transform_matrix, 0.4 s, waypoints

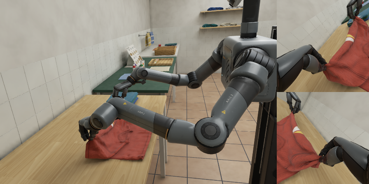R 707 -122 133, 25 20 -95, 75 58 32, 0, tips 16 41 124, 24 55 125, 6 53 125, -13 47 121. L 703 272 129, 26 -18 -95, -79 53 -31, 0, tips 15 -41 124, 24 -52 125, 6 -53 125, -13 -48 121. Base. Camera 296 971 586, 24 -91 -33, -97 -23 -7
right matrix: -0.615 0.748 0.247 0.707 0.788 0.583 0.197 -0.122 0.004 0.316 -0.949 0.133; gripper: 0.000; thumb: 0.016 0.041 0.124; index: 0.024 0.055 0.125; middle: 0.006 0.053 0.125; ring: -0.013 0.047 0.121
left matrix: -0.560 -0.787 0.259 0.703 -0.829 0.531 -0.178 0.272 0.003 -0.314 -0.949 0.129; gripper: 0.000; thumb: 0.015 -0.041 0.124; index: 0.024 -0.052 0.125; middle: 0.006 -0.053 0.125; ring: -0.013 -0.048 0.121
base: 0.000 0.000 0.000

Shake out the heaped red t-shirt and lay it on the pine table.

right matrix: -0.577 0.766 0.283 0.735 0.817 0.541 0.201 -0.121 0.001 0.347 -0.938 0.099; thumb: 0.022 0.077 0.104; index: 0.022 0.034 0.115; middle: 0.006 0.040 0.118; ring: -0.012 0.048 0.120
left matrix: -0.535 -0.791 0.295 0.730 -0.845 0.501 -0.187 0.272 0.000 -0.349 -0.937 0.095; thumb: 0.022 -0.079 0.104; index: 0.022 -0.028 0.114; middle: 0.006 -0.041 0.118; ring: -0.012 -0.048 0.121
